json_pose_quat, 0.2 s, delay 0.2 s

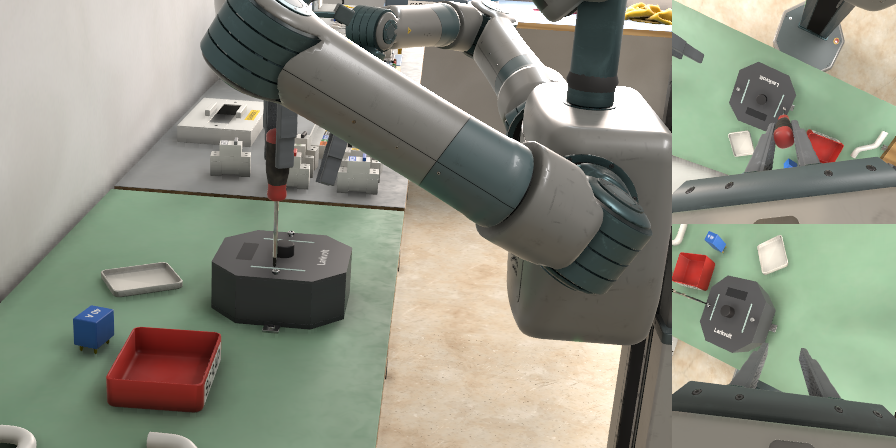R 419 -298 980, 22 34 -91, 18 -93 -31, 58. L 463 -22 1094, 0 0 -100, -52 85 0, 28. Base. Camera 276 1380 1512, 7 -94 -34, -99 -9 5
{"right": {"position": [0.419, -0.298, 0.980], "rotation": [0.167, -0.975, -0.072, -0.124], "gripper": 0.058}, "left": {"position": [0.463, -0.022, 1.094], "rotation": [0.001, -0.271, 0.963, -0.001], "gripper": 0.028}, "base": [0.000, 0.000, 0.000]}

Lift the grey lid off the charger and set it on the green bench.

{"left": {"position": [0.463, -0.021, 1.093], "rotation": [0.000, 0.261, 0.965, -0.002], "gripper": 0.000}}
